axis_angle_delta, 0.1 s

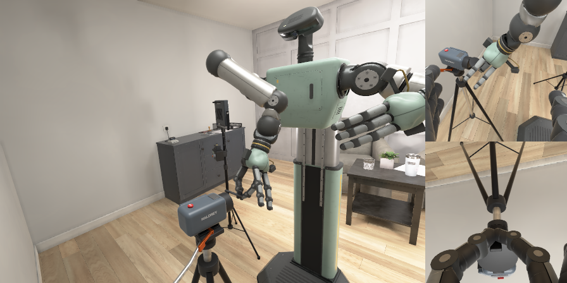R 553 22 1024, 57 -8 -82, 13 99 0, 0, tips 0 -9 145, 23 88 140, 0 2 146, -23 90 139. L 436 255 1216, 24 -89 -39, -97 -24 -4, 126, tips 0 76 145, 23 -74 147, 0 -74 147, -23 -74 147. Camera 999 392 1323, -66 -72 -21, -72 69 -9

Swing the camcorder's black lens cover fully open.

right position: -0.6 0.2 2.0; rotation: 0.24 0.97 -0.05 0.7; thumb: 0.0 2.5 -1.4; index: 0.0 -0.4 0.2; middle: 0.0 -3.4 -2.6; ring: 0.0 -0.4 0.2
left position: 0.0 0.0 0.0; rotation: 0.55 -0.84 -0.05 0.1
